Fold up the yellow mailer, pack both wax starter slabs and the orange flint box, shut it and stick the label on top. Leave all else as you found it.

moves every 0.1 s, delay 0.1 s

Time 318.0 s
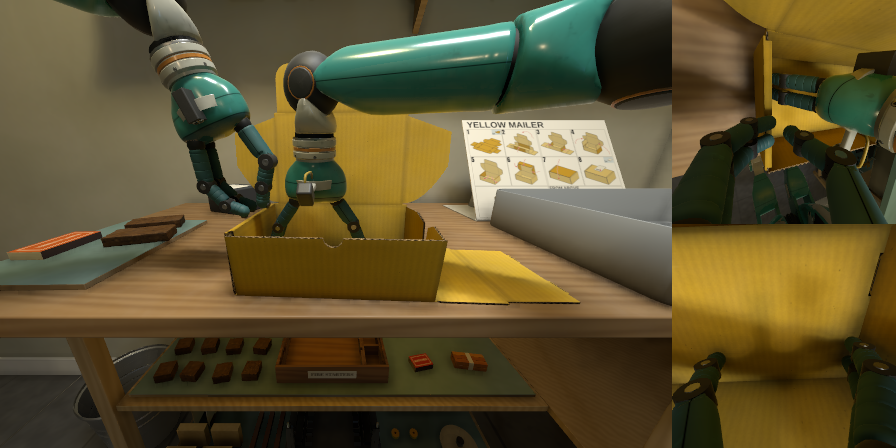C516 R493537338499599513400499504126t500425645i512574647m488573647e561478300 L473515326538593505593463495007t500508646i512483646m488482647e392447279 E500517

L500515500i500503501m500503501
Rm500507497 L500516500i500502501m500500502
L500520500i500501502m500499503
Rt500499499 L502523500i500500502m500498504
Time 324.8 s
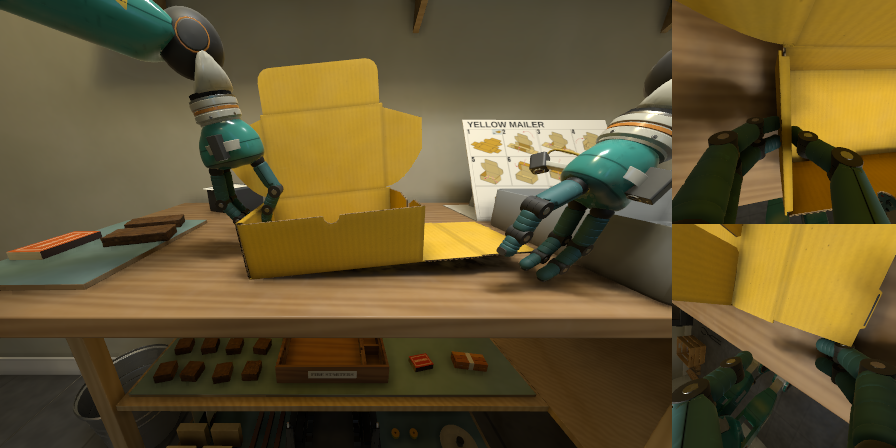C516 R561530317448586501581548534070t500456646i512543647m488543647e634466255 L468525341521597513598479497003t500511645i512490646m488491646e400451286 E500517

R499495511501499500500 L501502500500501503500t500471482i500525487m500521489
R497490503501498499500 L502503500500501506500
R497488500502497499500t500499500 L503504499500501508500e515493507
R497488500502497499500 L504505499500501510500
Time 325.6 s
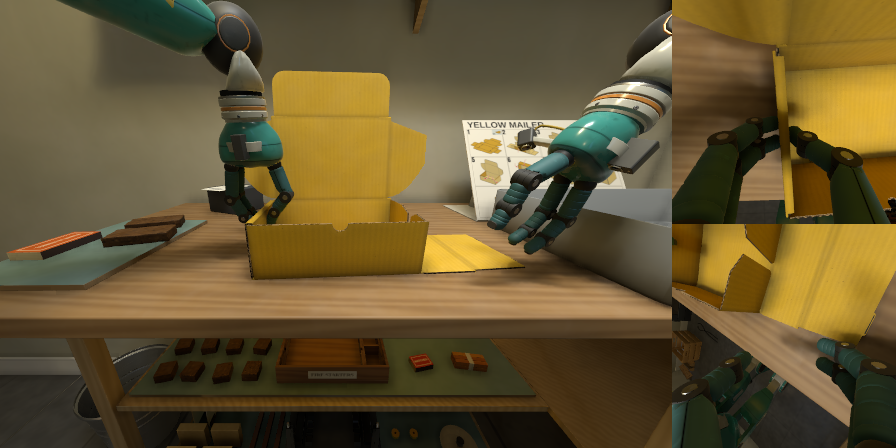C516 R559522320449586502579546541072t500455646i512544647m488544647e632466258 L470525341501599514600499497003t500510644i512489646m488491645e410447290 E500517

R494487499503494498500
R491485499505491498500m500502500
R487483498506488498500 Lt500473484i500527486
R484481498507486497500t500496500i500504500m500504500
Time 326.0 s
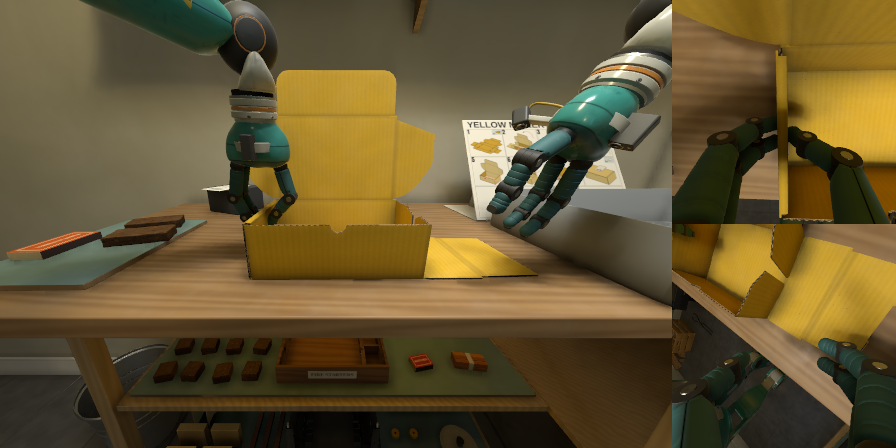C516 R555515319452587502574540554075t500453646i512546647m488545647e630464260 L471525341496599515600504496003t500510644i512489646m488490646e414446292 E500517

R482483499507485496500e491494514
R480484501507486495500
R478486502506486494500i500501500
R477488503506486493500t500498500i500502500m500503500
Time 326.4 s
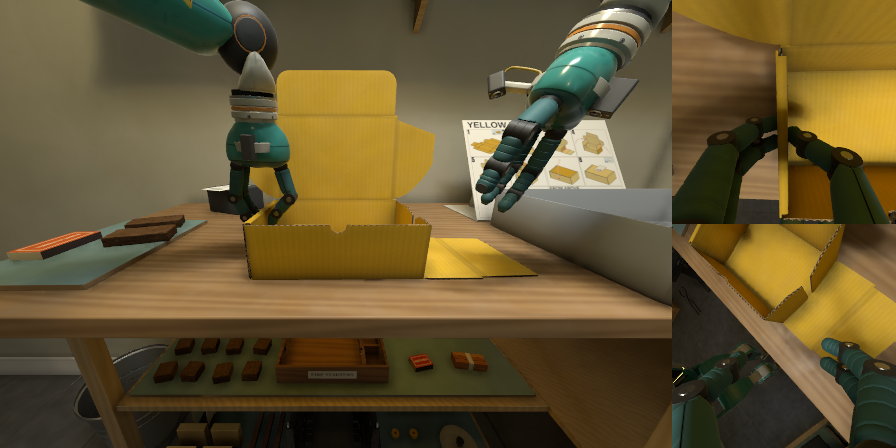C516 R548509319457590501564530571082t500450646i512549647m488549647e627462265 L471525341496599515600504496003t500510644i512489646m488490646e414446292 E500517

R475490503505488492500t500498500
R474492503504489490500m500502500
R474495504502490488500
R474497505502491487500
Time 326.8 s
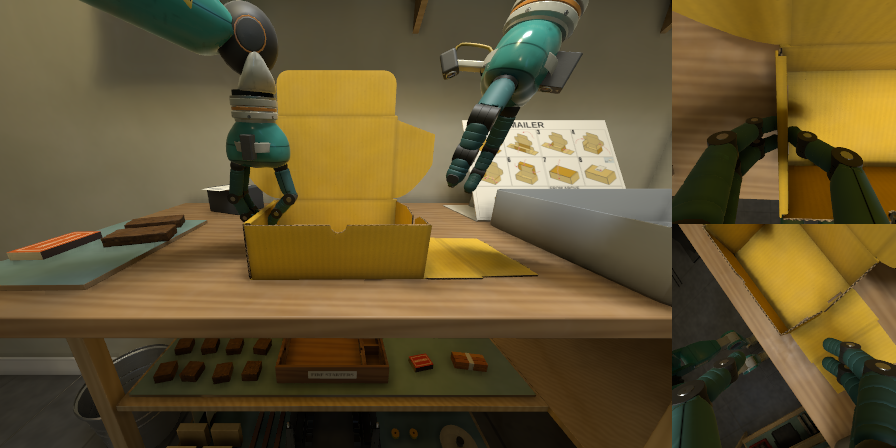C516 R538505320469595500553517583085t500448646i512550647m488551647e618462276 L471525341496599515600504496003t500510644i512489646m488490646e414446292 E500517

R475499504502491488500
R477499503502491489500
R480501503501489490500
R481504502501488491500
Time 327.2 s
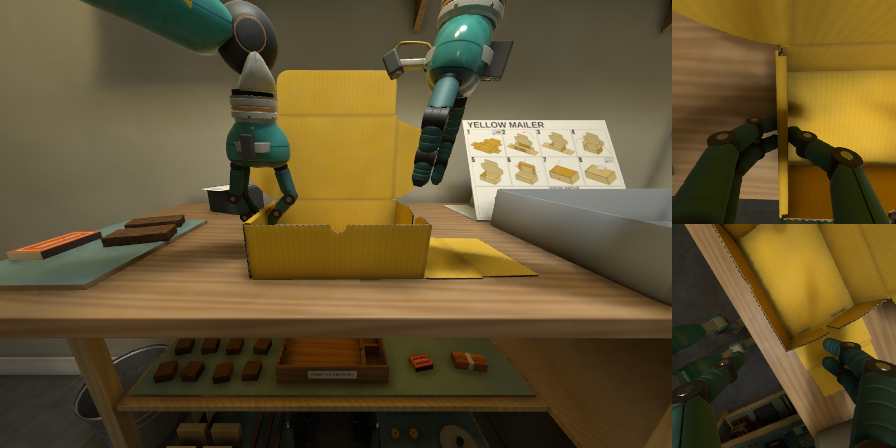C516 R527504322488599499540505591086t500448646i512550647m488551647e600459290 L471525341496599515600504496003t500510644i512489646m488490646e414446292 E500517

R483507502501488492500
R485510501501488493500
R488513501500489495500
R490515501500490497500
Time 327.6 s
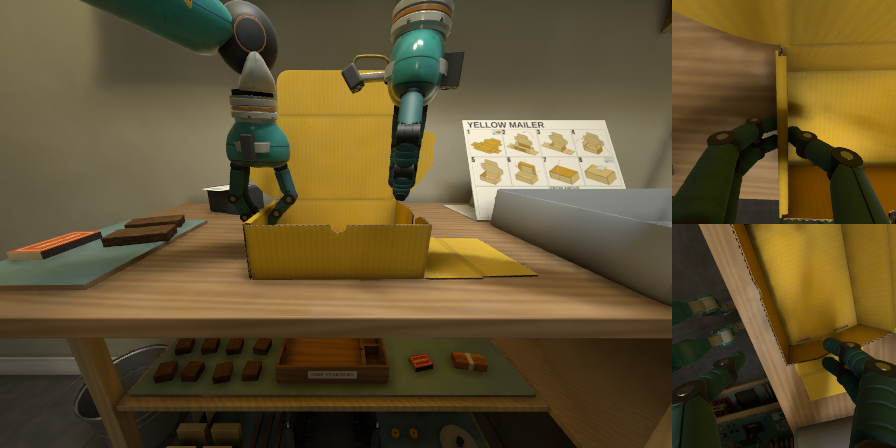C516 R520509322498600499524501597086t500448646i512550647m488551647e590460295 L471525341496599515600504496003t500510644i512489646m488490646e414446292 E500517

R492516501500491498500
R494517500500492499500
R497517500500492500500e499506501 Lt500474485i500528485
R499517500500490501500e502505500
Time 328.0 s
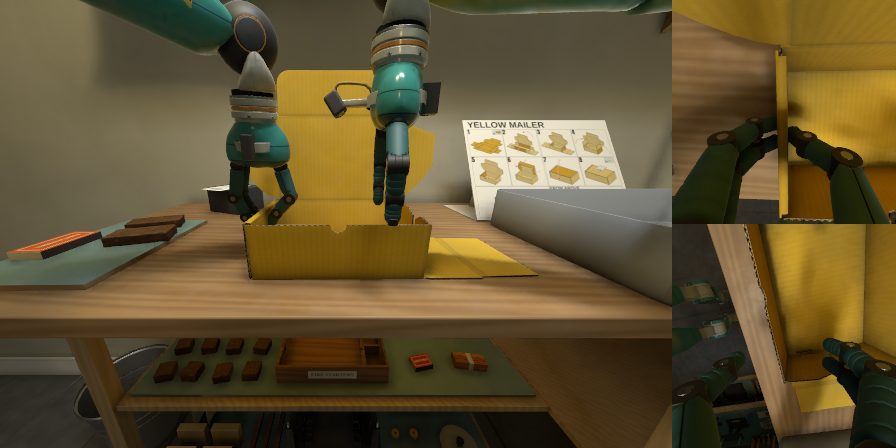C516 R518516322500600499511501599086t500448646i512550647m488551647e587463296 L471525341496599515600504496003t500510644i512489646m488490646e414446292 E500517

R501515501500489501500
R502512501500490500500
R502507500501494500500
hold
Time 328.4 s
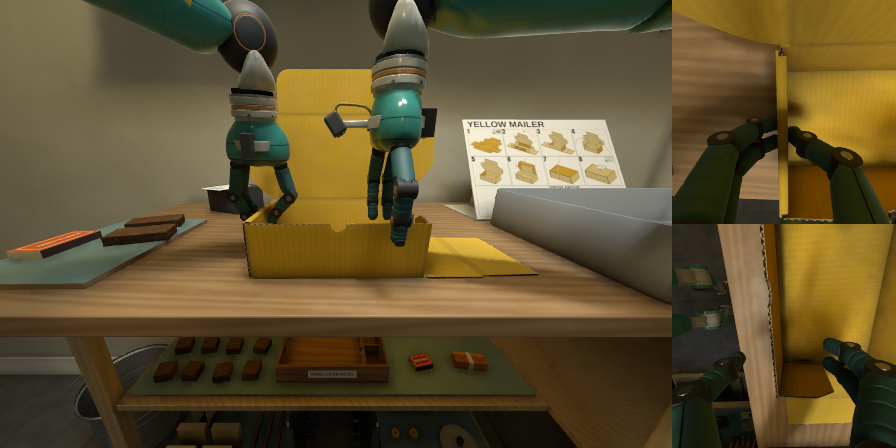C516 R518520322500600500497500600086t500448646i512550647m488551647e588465296 L471525341496599515600504496003t500510644i512489646m488490646e414446292 E500517

hold
hold
R500488501t500506500i500496500m500495500
R502474501
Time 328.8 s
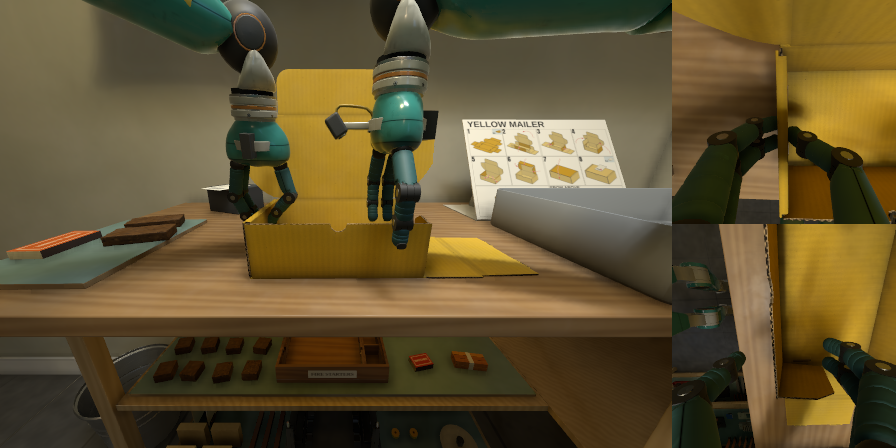C516 R518519322500600500497500600084t500449646i512550647m488550647e588464296 L471525341496599515600504496003t500510644i512489646m488490646e414446292 E500517

R511463500499501503500i500496500m500495500
R523459499499503507500i500495500m500495500
R542469498498505513500
R557482496497507519500t500501500
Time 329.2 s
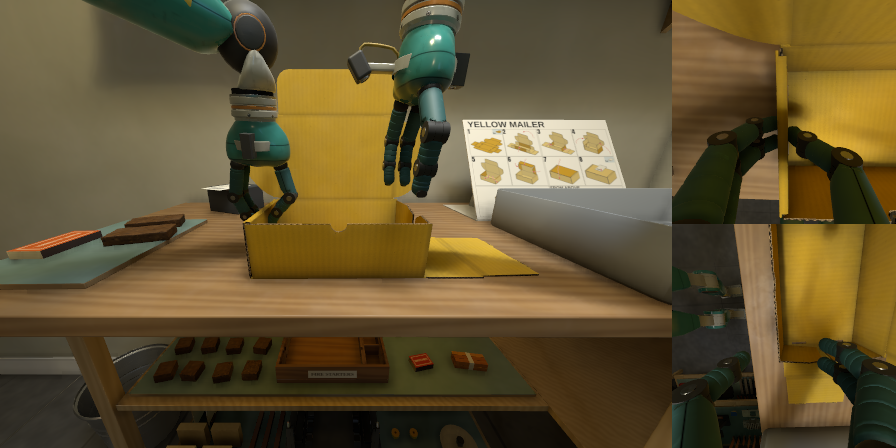C516 R528503322489599499501501600073t500454646i512544647m488544647e600459290 L471525341497599515600504496003t500510644i512489646m488491646e414446292 E500517

R565490495497509521500t500498500i500500499m500499500e571504445
R564491494497512520500t500503500i500496500m500496500e560498441 L500505499499500500500
R552495492493518517500t500502500i500499500m500499500e544497447 L498506499499499497500
R539500489488525513500t500505500i500496500m500497500e530494456 L497506499499498494500i500528484
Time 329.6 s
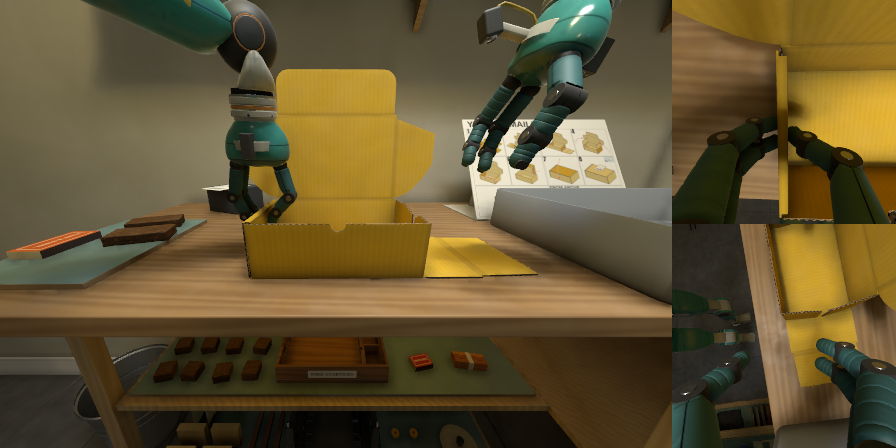C516 R551499320463593498515508598070t500455646i512542646m488542647e622459272 L470525341497599514600504497003t500510644i512489646m488490646e413446292 E500517

R522507487484532509500t500501500i500501500m500502500 L495507499499497491500
R509512485481537505500 L494507499499497491500
R502513485480536503500t500499500m500502500 L493507499499498491500
R501512486481533502500 L493507499499499490500
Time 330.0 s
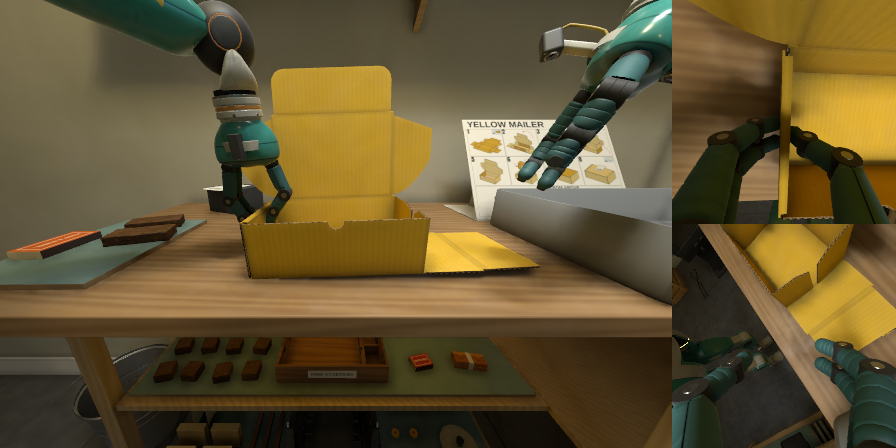C516 R559502313452587498557533575069t500457646i512542646m488542647e632457256 L469525341508599514600491501003t500511644i512490645m488491646e408448290 E500517

R502513489484527502500 L492508499499499490500
R502517492488521502500 L493508499499500492500
R503527497493512501500 L495508499499500495500
R505536501497505500500 L498507499
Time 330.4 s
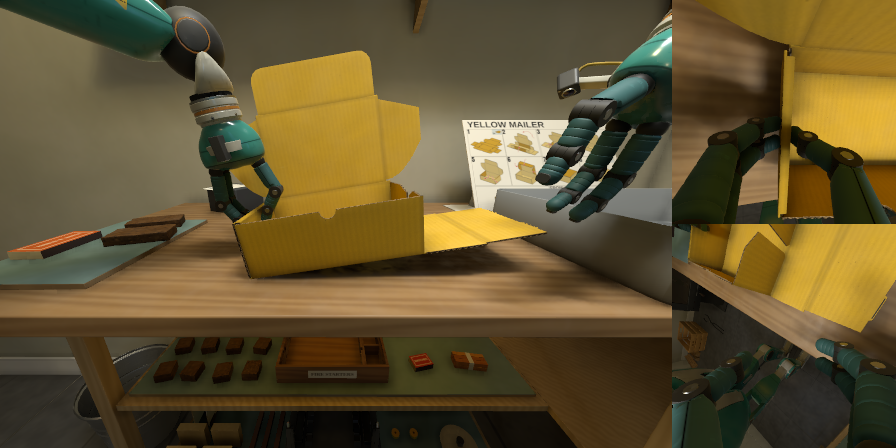C516 R560511309448586498578548540069t500456646i512542646m488543647e635456250 L467525341522596515597478502003t500511644i512491645m488491646e399451286 E500517

R505536502
R503529502
R501517502
hold
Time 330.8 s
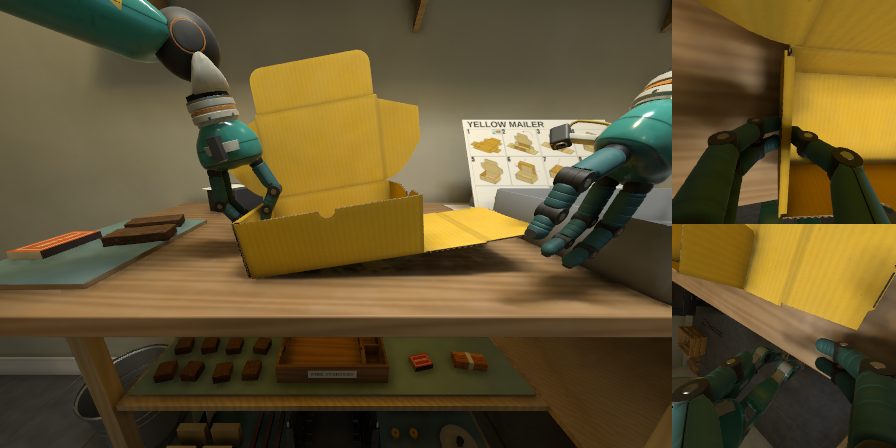C516 R562523309448586498579548539069t500456646i512542646m488543647e635460251 L467525341522596515597477502003t500511644i512491645m488491646e399451285 E500517

hold
hold
hold
R501504504
R502507508
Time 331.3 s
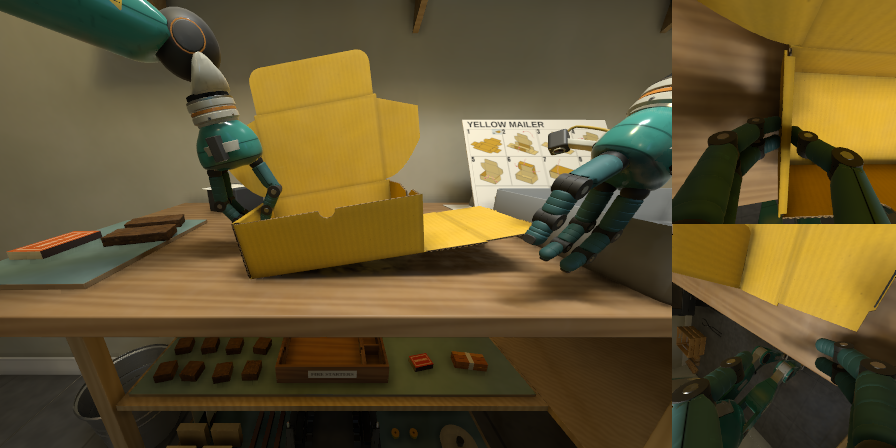C516 R562524310449586498579548539069t500456646i512542646m488543647e635461251 L467525341522596515597477502003t500511644i512491645m488491646e399451285 E500517

R501509509
R501508510
R501505513e496503509
R500502518
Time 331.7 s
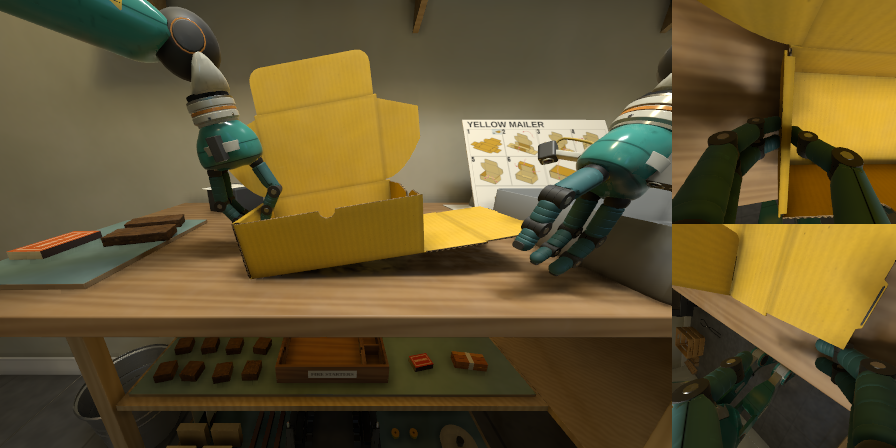C516 R563527314449586498579548539069t500456646i512542646m488543647e634463253 L467525341522596515597477502003t500511644i512491645m488491646e399451285 E500517

R499500521
R499501522
R499500521
R499499518t500499500i500502500m500501500 L499507499500500501500
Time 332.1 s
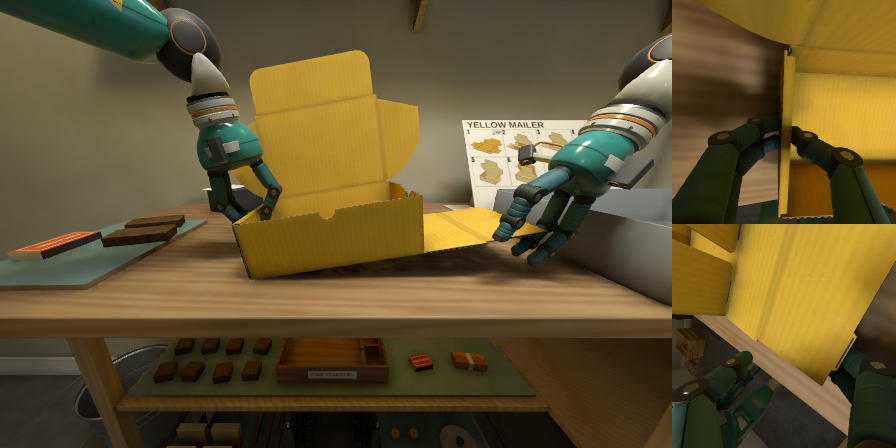C516 R562527323448586498579548539069t500456646i512542646m488543647e630467261 L467525341522596514597477502003t500511644i512491645m488491646e399451285 E500517

R498495511501499500500 L501507499500500505500
R497491504502497500500i500501500 L503507499499500509500
R497490500503496499500t500499500 L506508499499500513500
R496490499503496499500 L508508499499500515500
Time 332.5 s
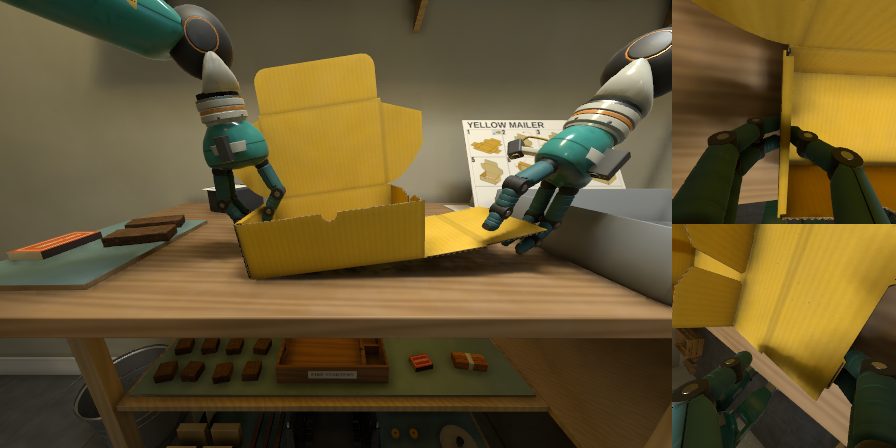C516 R561525326449586498577547542071t500456646i512544646m488543647e629467263 L468525341514598514599486502003t500511644i512491645m488491646e402450287 E500517

R496489499503496499500 L508508499499500514500
R495489500503496499500t500498500i500502500m500503500 L506508500500500511500
R493488499503493499500i500503500 L503508499500500507500
R490486498505490499500t500498500m500502500
